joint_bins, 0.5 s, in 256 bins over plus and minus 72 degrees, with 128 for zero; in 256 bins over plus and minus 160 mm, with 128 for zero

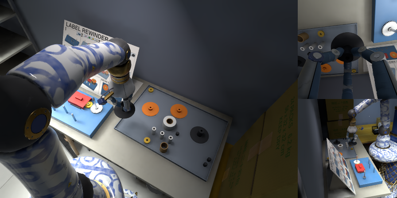R joints 27 0 16 119 -1 61 -41, 391 -68 177, 0 -1 -100, 86 50 0, 17, tips 0 -16 146, 14 9 146, -14 9 145. Torso joints 506. Camera -12 -192 756, 61 5 -79, 12 -99 4

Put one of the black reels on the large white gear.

108 140 143 116 122 130 152 4 128 128 128 128 128 129 128 127 128 128
